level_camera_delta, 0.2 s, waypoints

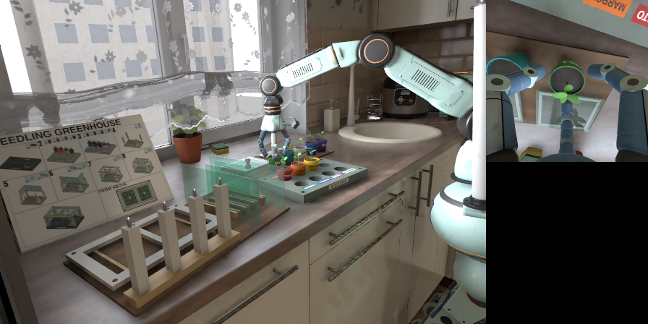R 97 327 1182, 0 100 -1, -91 0 -41, 64, tips 0 -40 146, 34 20 147, -35 20 147. Base. Camera 397, -2 28 96, 100 7 0

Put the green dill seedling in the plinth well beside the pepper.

R500509500500500500501t500500500i500500500m500500500 B500500500
